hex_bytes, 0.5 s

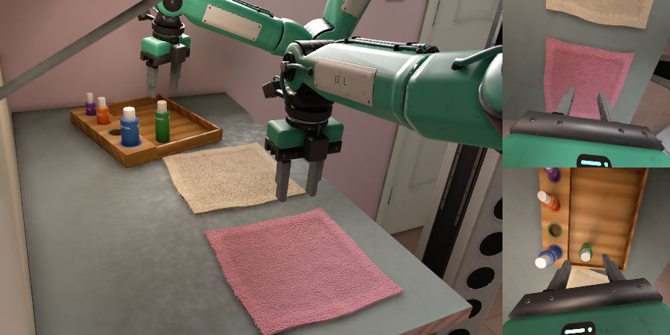R -178 379 1046, -11 99 7, 55 0 83, 62. L 103 398 658, 0 100 1, 91 0 40, 45. Base. Camera 523, 3 48 88, 100 -7 0

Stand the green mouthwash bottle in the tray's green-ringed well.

7C67FBA3180080080070380080080080080080096F800800800
